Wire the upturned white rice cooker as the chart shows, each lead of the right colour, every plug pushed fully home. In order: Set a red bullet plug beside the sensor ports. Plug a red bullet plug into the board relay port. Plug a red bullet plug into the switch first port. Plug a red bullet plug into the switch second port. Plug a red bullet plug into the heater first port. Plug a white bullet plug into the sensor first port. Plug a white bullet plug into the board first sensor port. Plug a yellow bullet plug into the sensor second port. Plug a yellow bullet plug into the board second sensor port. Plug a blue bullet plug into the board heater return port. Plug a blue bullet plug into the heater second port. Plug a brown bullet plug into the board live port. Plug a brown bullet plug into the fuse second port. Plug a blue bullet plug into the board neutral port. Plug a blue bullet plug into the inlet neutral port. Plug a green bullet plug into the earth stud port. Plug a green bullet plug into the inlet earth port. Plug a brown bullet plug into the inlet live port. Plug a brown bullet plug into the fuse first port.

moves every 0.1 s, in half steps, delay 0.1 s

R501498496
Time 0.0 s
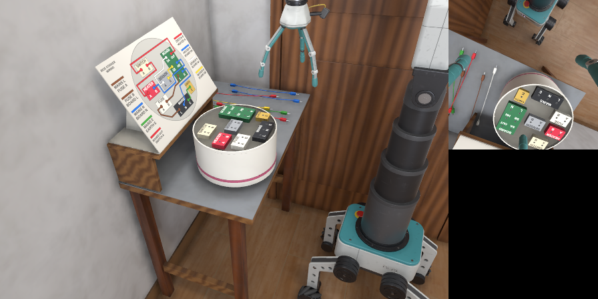C538 R546618500500600499453499412175t500404700i583548700m417548700e584568580

B498503501
B494510504
B488521507
B482532510
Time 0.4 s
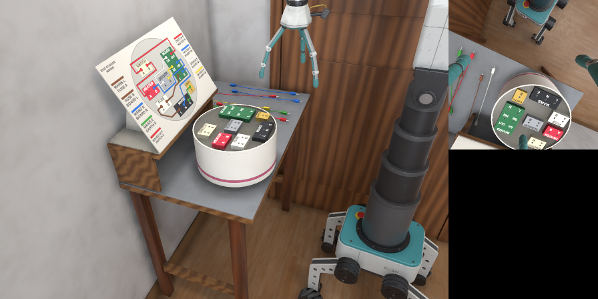C538 R547618499500600499454499411175t500404700i583548700m417548700e583568578

B477541514
B472548517
B468553518
B466556519
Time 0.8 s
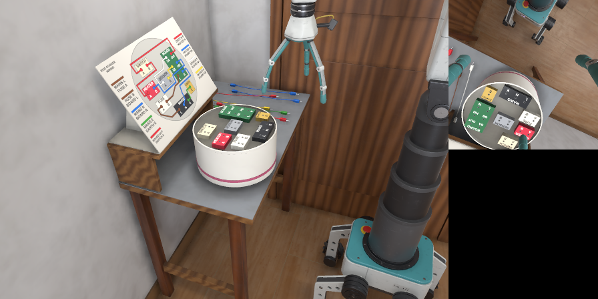C538 R546618476500600499457499410175t500404700i583548700m417548700e578567555

B466557520
B466556520
B467554520
R503498503 B469550518
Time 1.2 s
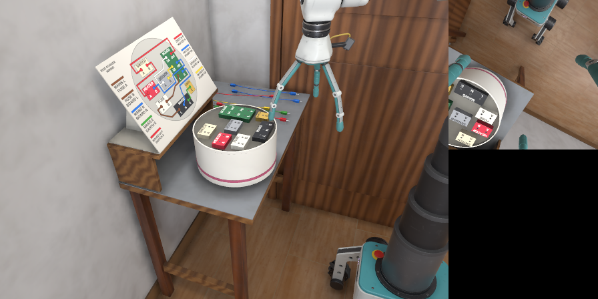C538 R548619438500600499463500407175t500404700i583548700m417548700e576567525

B474544516
B479536513
B484527509
B490517506
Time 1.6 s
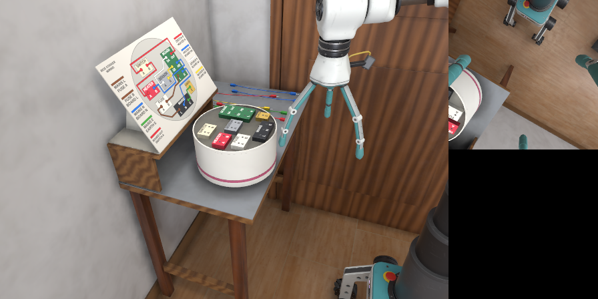C538 R551618414500600500467500406175t500404700i583548700m417548700e576568502

hold
hold
hold
hold
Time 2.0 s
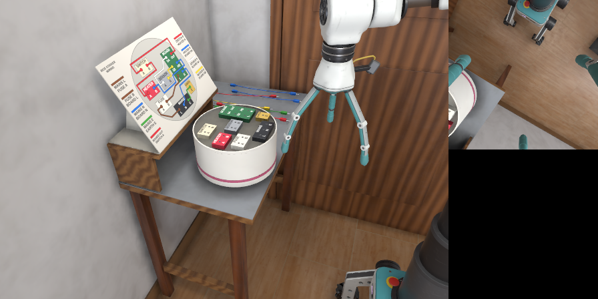C538 R551619411500600499468499405175t500404700i583548700m417548700e576568497

hold
hold
hold
hold
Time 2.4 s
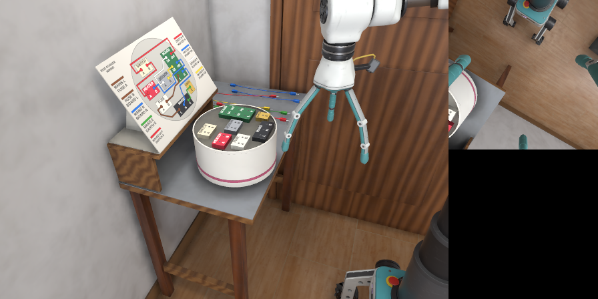C538 R551618411500600499468499405175t500404700i583548700m417548700e576568496

hold
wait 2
R501504496
R501514496e501516503
R501526498e501528504
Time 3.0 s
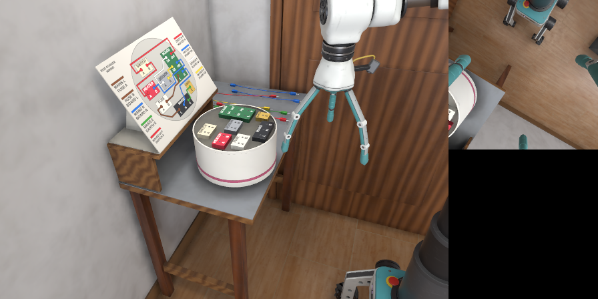C538 R551619411500600499468499405175t500404700i583548700m417548700e575568496

R501538498e499542504
R501548498e499550504
R503558499e499558504
R503566497e499564504
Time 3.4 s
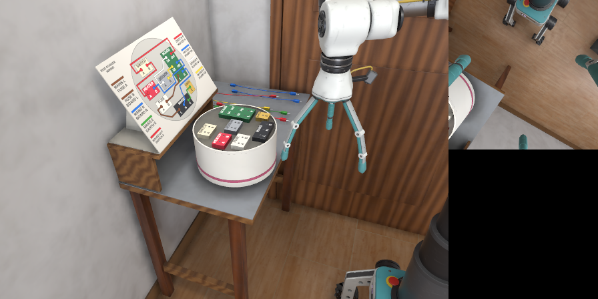C538 R551626411500600499468499405175t500404700i583548700m417548700e575573496

R501566496e499564504
R501558498e497558503
R501552498e496556505
R501548498e494556504
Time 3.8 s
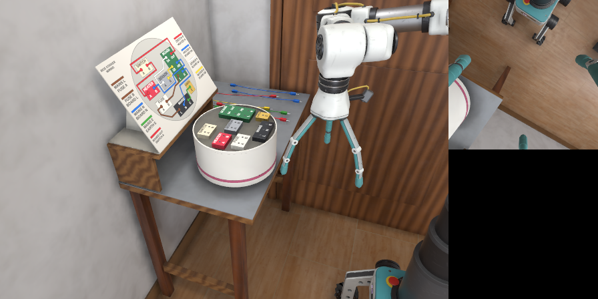C538 R551635411500600499468499405175t500404700i583548700m417548700e575584496

R501552498e492558504
R501554496e492560504
R501554496501500498500e492560504
R501550496e492556504
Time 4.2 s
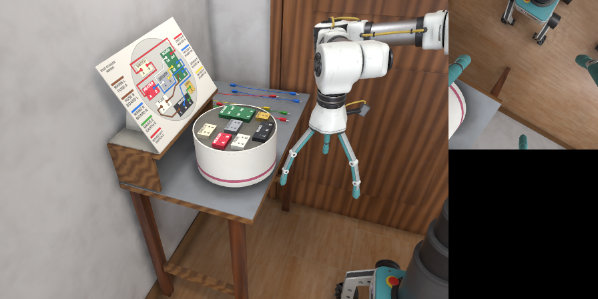C538 R551645411500600499468499405175t500404700i583548700m417548700e573593496

R501548496e492554506
R501548498500500500500e492554506
R501548498e490556505
R501548498e487556506
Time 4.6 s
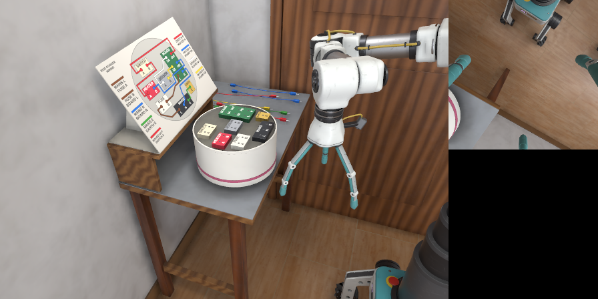C538 R551654411501600499468499405175t500404700i583548700m417548700e572602496

R501552498e487562506
R501554496e485562506
R503554497e485564506
R503554497e484562505
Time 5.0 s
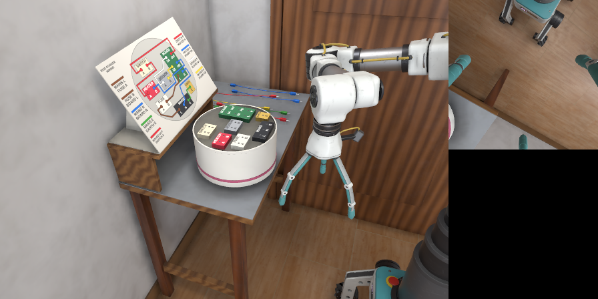C538 R551663411501600499468499405175t500404700i583548700m417548700e569612497

R501552498e484562505
R501550498e482560504
R501550498e481560506
R503550497e479560506
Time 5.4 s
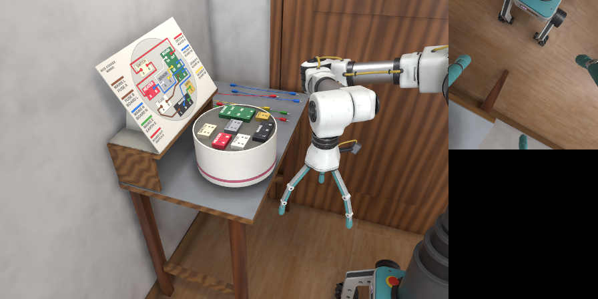C538 R551671411501600499468499405175t500404700i583548700m417548700e566622497

R501546498e477556505
R501536498e475550504
R501524498e480534504
R503512497
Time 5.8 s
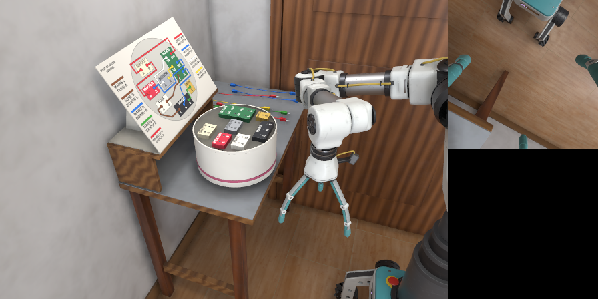C538 R551679411501600499468499405175t500404700i583548700m417548700e562631497

R503504497
hold
hold
R501502498500500500500
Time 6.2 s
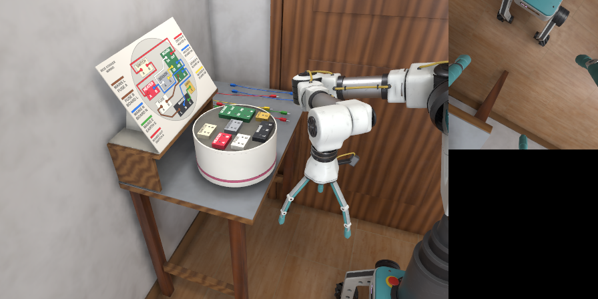C538 R551680411501600499468499405175t500404700i583548700m417548700e561633497

R501500498
hold
R501490498e499482508
R502466501e495440515
R503434505e494388523
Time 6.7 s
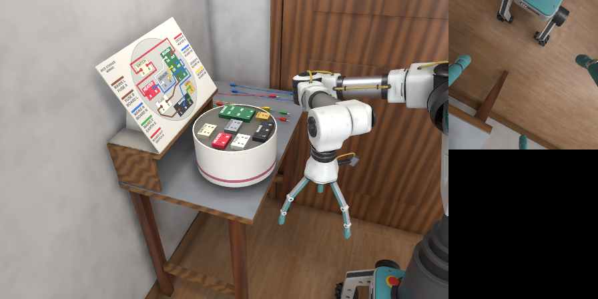C538 R551680411501600499468499405175t500404700i583548700m417548700e561633497

R504396512e504336533
R504372518e519310536
R504360518500500500500e528326529
R505366516
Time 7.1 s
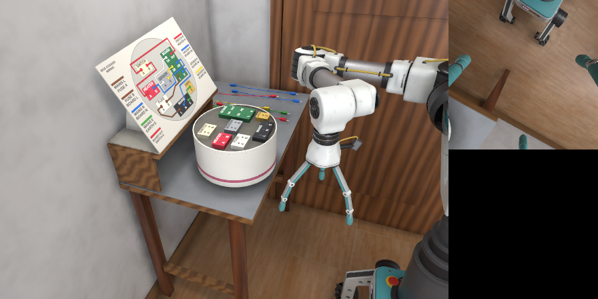C538 R552666413500600499468499405175t500404700i583548700m417548700e560609501

R506380513
R507406511e526426511
R506440506
hold
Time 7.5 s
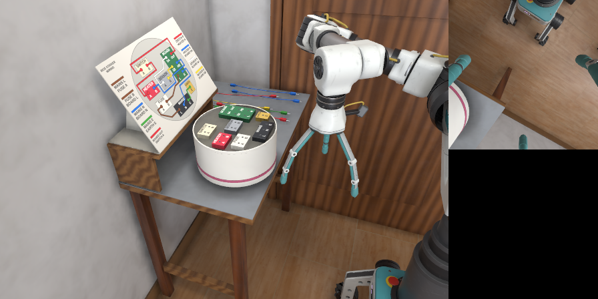C538 R552648416500600499468499405175t500404700i583548700m417548700e565590504

hold
hold
hold
hold
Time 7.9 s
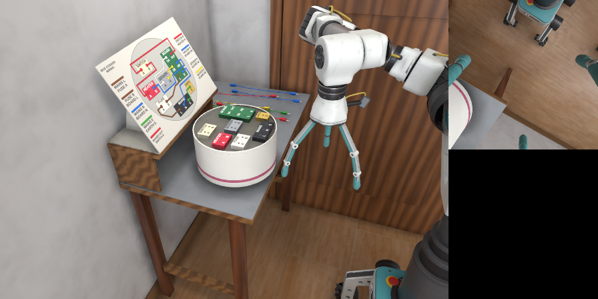C538 R553642416500600499468499405175t500404700i583548700m417548700e566586504

hold
hold
R500498494
hold
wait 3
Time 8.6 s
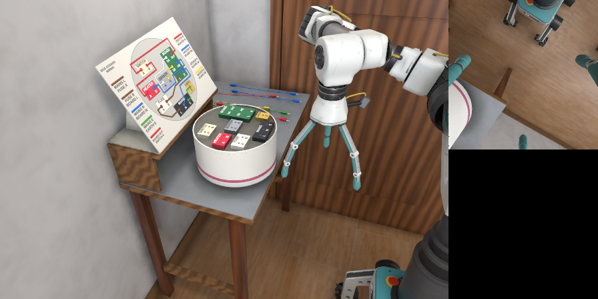C538 R553642416501600499468499405175t500404700i583548700m417548700e566586504

R501498498
R496498505503500499500
R485496514507502498500e508484503
R471494530514504496500e512470502
R454488548518506496500e521450501
R441482569523508493500e529436501
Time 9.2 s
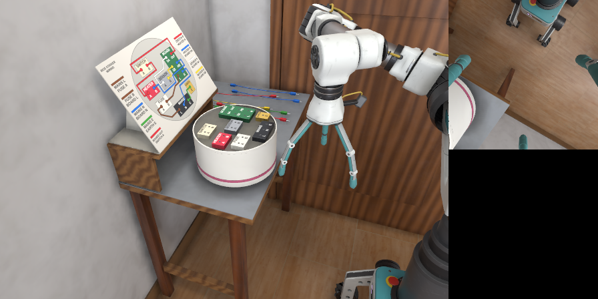C538 R550642419501600502467503406175t500404700i583548700m417548700e567584504

R430470590527510490500
R422456613529514489500e545414498
R419438633529518489500e557398494
R421416653527522490500e572384493
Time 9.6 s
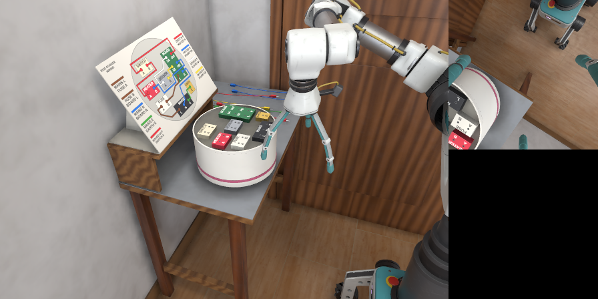C538 R540638433508598516463518409175t500404700i583548700m417548700e571574504

R431394667524526491500e575392489
R444374678517528493500e582398489
R464358682512530496500e589402488
R486344681506530500500e593410487
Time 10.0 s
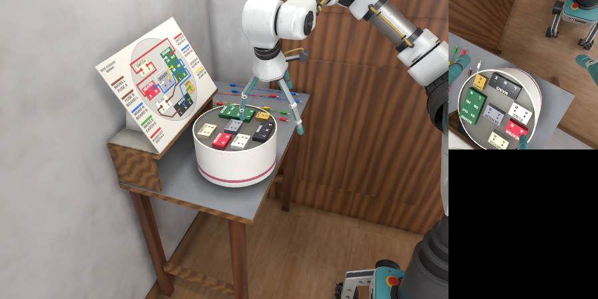C538 R528623461517595527452532418175t500404700i583548700m417548700e584555502

R509338674503530505500e594418485
R526338661499528508500e591430486
R541346642498524512500e585442486
R548362620498520512500e574452487
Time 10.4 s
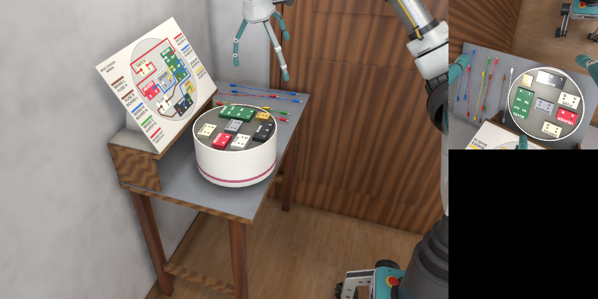C538 R528597490521595524439532428175t500404700i583548700m417548700e599540500

R550384595496516511500e563464489
R545410572497512509500e547474493
R535438548497506508500e531484496
R521464526501504504500
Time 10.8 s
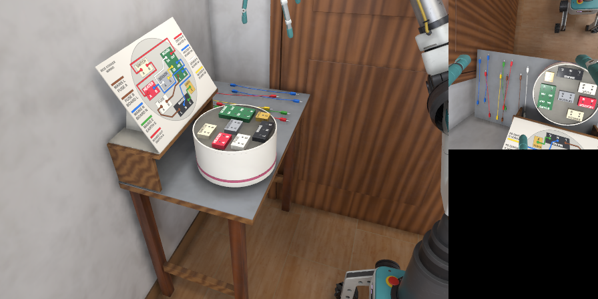C538 R536577508517597519429525434175t500404700i583548700m417548700e611533498

hold
hold
hold
hold
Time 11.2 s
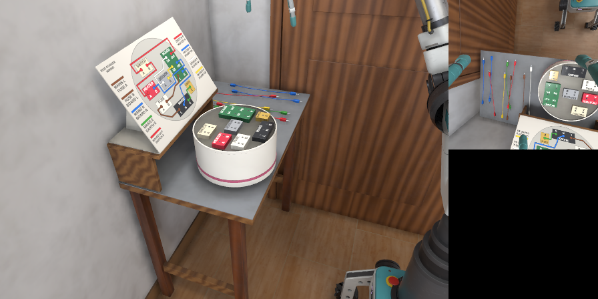C538 R538573512515597518428524435175t500404700i583548700m417548700e614532498

hold
hold
R502496494
hold
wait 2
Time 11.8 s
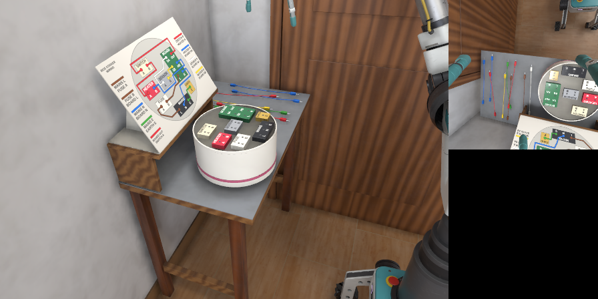C538 R538573512515597519428524435175t500404700i583548700m417548700e614532497

R503502499
R501524509498506499500e494520530
R501554523497512497500e489540558
R498592544495524496500e485556577
R497624560494534494500e481570588
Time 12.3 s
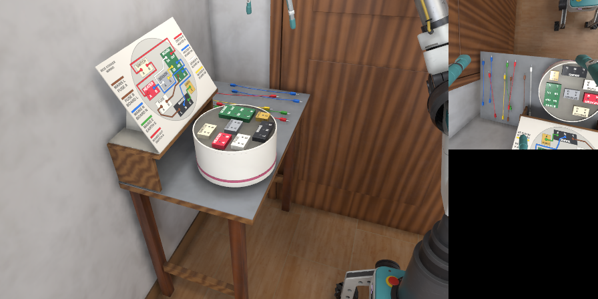C538 R538576513516597518426524437175t500404700i583548700m417548700e614534501

R496640568492544491500e476578585
R498648569493552489500e471576575
R499652567494558487500e465572560
R503652566495560484500e463568547
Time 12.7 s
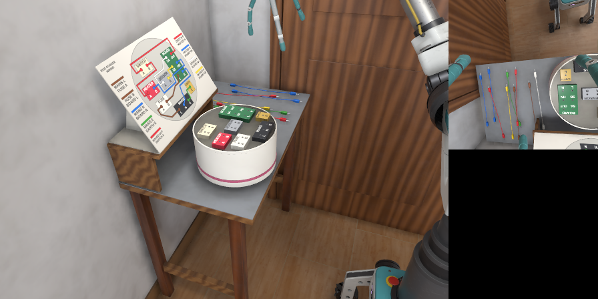C538 R538598523524597509415525454175t500404700i583548700m417548700e611545514

R500652568496562482500e452578543
R497650573496564480500e440596545
R493650578499564477500e429604535
R493650582500562475500t500503500i498499500m502499500e419610521
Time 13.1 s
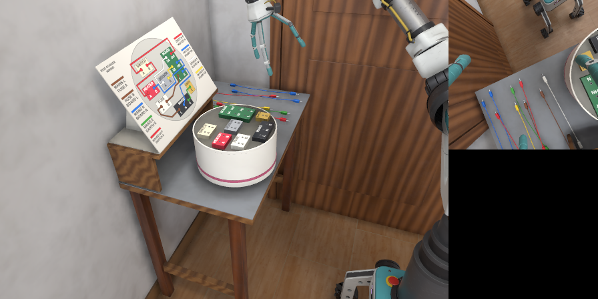C538 R539623534535594496407534485175t500404700i583548700m417548700e604557522

R495652577503558473500t500508500i493496500m507496500e415624516
R497654571505554474500t500512500i490494500m510494500
R504658558505548474500t500511500i490494500m510494500
R511658544506542477500t500511500i491495500m510495500
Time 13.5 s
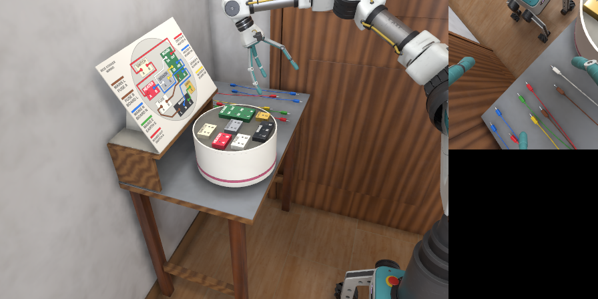C538 R538645545544588483412546513167t500410700i578545700m422545700e591576526

R518650521504532480500t500511500i490495500m510495500
R523634501504524487500t500511500i491495500m509495500
R524604491503514492500t500511500i491494500m509494500
R523576489t500511500i491494500m509494500
